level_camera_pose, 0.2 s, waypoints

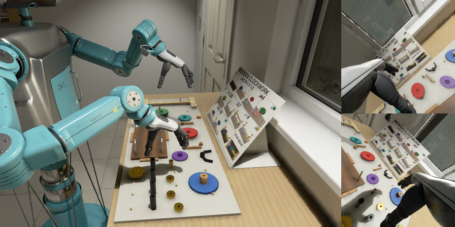R -20 423 593, 0 100 3, 94 -1 34, 96, tips 15 -12 123, 23 106 124, 6 106 125. L 13 308 852, 0 100 0, -100 0 -7, 96, tips 15 12 123, 23 -106 124, 6 -106 125. Base. Camera 564, 0 45 89, 100 1 0
R495606398500600503594499534096t500500500i500500500m500500500 L503577463500600500400500493096t500500500i500500500m500500500 B500500500

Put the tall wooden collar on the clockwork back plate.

R497607406501600503594498535096i499500500 B500501500
